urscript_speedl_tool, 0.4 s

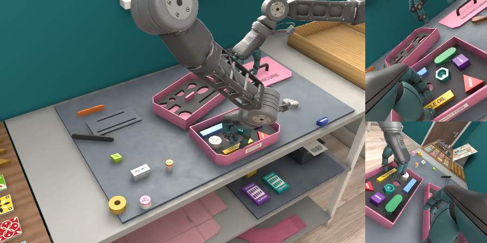R 201 673 1041, 0 100 0, -85 0 -53, 73, tips 15 3 124, 24 91 126, 6 91 125, -10 40 66. L 162 755 813, 4 100 -4, 52 -6 -85, 20, tips 16 -29 124, 24 -66 126, 6 -63 125, -10 -42 56. Base. Camera 1560, 0 64 77, 100 0 0

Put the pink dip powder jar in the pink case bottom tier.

speedl(in_tool([0.000, 0.000, 0.000, 0.00, 0.00, 0.00]), a=5) # right
rq_move(60) # right
set_thumb([0.000, 0.000, 0.000]) # right
set_index([0.000, 0.000, 0.000]) # right
set_middle([0.000, 0.000, 0.000]) # right
set_ring([0.000, 0.000, 0.000]) # right
speedl(in_tool([0.000, 0.002, -0.044, 0.00, 0.00, 0.00]), a=5) # left
rq_move(203) # left
set_thumb([0.000, -0.002, 0.000]) # left
set_index([-0.001, 0.003, -0.002]) # left
set_middle([0.000, 0.000, 0.000]) # left
set_ring([0.000, 0.005, 0.020]) # left
set_base([0.000, 0.000, 0.000])
